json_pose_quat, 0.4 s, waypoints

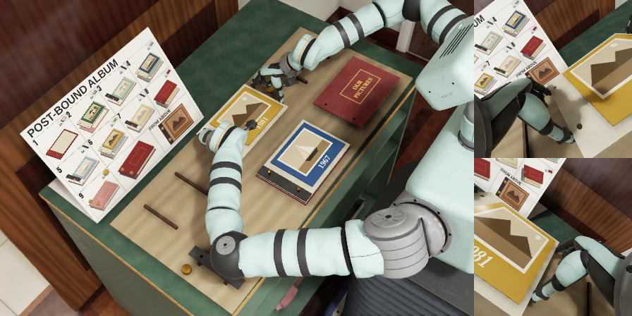R 604 -105 57, 0 24 -97, 100 0 0, 57, tips 11 -9 104, 12 86 104, 6 36 62. L 603 119 56, 0 -24 -97, -100 0 0, 56, tips 12 8 103, 13 -85 105, 5 -37 62. Base. Camera -5 711 1226, 38 -42 -82, -80 -60 -6
{"right": {"position": [0.604, -0.105, 0.057], "rotation": [0.087, -0.703, -0.701, -0.084], "gripper": 0.057, "thumb": [0.011, -0.009, 0.104], "index": [0.012, 0.086, 0.104], "middle": [0.006, 0.036, 0.062]}, "left": {"position": [0.603, 0.119, 0.056], "rotation": [0.085, 0.701, -0.703, 0.084], "gripper": 0.056, "thumb": [0.012, 0.008, 0.103], "index": [0.013, -0.085, 0.105], "middle": [0.005, -0.037, 0.062]}, "base": [0.000, 0.000, 0.000]}

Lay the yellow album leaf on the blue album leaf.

{"right": {"position": [0.603, -0.103, 0.057], "rotation": [0.087, -0.699, -0.705, -0.088], "gripper": 0.041, "thumb": [0.017, -0.008, 0.105], "index": [0.016, 0.076, 0.107]}, "left": {"position": [0.603, 0.117, 0.056], "rotation": [0.088, 0.701, -0.702, 0.085], "gripper": 0.052, "thumb": [0.018, 0.004, 0.104], "index": [0.015, -0.088, 0.104], "middle": [0.005, -0.036, 0.062]}}
